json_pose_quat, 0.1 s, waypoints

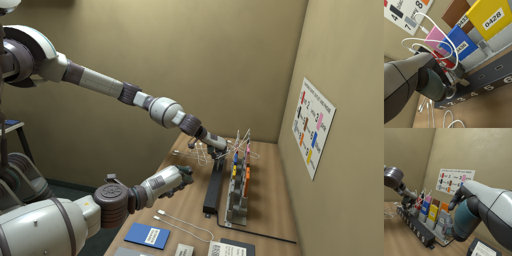R 645 -217 223, 50 51 -70, 76 14 64, 9, tips 24 38 134, 26 79 136, 9 54 93. L 852 148 81, 18 26 -95, -98 16 -14, 0, tips 21 -48 153, 25 -70 155, 9 -56 79. Base. Camera 611 -797 718, 9 89 -44, 100 -10 2
{"right": {"position": [0.645, -0.217, 0.223], "rotation": [0.059, 0.533, 0.752, 0.383], "gripper": 0.009, "thumb": [0.024, 0.038, 0.134], "index": [0.026, 0.079, 0.136], "middle": [0.009, 0.054, 0.093]}, "left": {"position": [0.852, 0.148, 0.081], "rotation": [0.156, -0.647, 0.745, 0.042], "gripper": 0.000, "thumb": [0.021, -0.048, 0.153], "index": [0.025, -0.070, 0.155], "middle": [0.009, -0.056, 0.079]}, "base": [0.000, 0.000, 0.000]}

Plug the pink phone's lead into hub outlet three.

{"right": {"position": [0.645, -0.217, 0.222], "rotation": [0.058, 0.533, 0.750, 0.387], "middle": [0.009, 0.054, 0.092]}, "left": {"position": [0.857, 0.152, 0.078], "rotation": [0.145, -0.649, 0.746, 0.034], "thumb": [0.023, -0.061, 0.148], "index": [0.027, -0.057, 0.151], "middle": [0.009, -0.054, 0.079]}}
